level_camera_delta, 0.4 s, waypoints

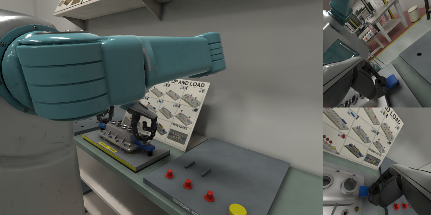R -50 273 614, -1 100 1, 96 1 29, 18, tips 14 24 124, 15 69 125, 7 44 63. L -239 270 785, 0 100 -1, 58 1 81, 19, tips 16 -23 124, 16 -69 125, 6 -45 62. Base. Camera 355, 1 25 97, 100 -4 0

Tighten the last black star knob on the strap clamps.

R499500501499558499485t504513497i501487497m500500500 L499500501501553500485t500487497i502514496m500501501 B500500500
